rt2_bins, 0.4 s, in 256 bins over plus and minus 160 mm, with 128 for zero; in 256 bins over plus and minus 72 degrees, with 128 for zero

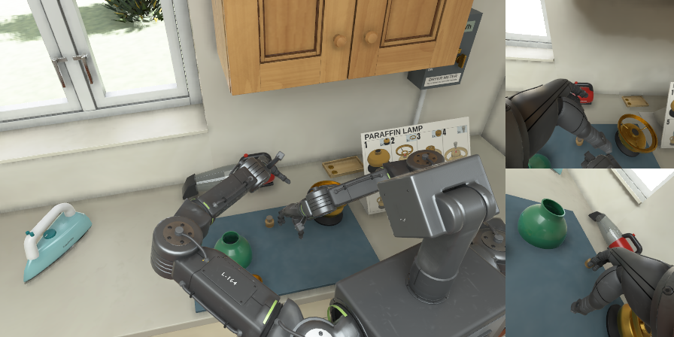R 531 -13 122, 0 0 -100, 96 29 0, 69, tips 12 -1 104, 20 80 105, 6 80 105, -8 34 55, -18 32 50. L 601 -8 308, 3 -71 -71, -100 -4 0, 60, tips 13 11 103, 13 -88 104, 6 -36 63, -8 -33 56, -18 -33 50. Base. Camera -164 398 1030, 71 -30 -63, -42 -90 -5

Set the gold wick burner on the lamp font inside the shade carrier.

0 97 200 116 128 128 140 38 128 128 128 128 128 128 128 128 128 128 128 128 128 128 128 128 128 128 128 128 128 66 128 128 128 128 128 128 128 128 128 128 128 128 128 128 128 128 128 128
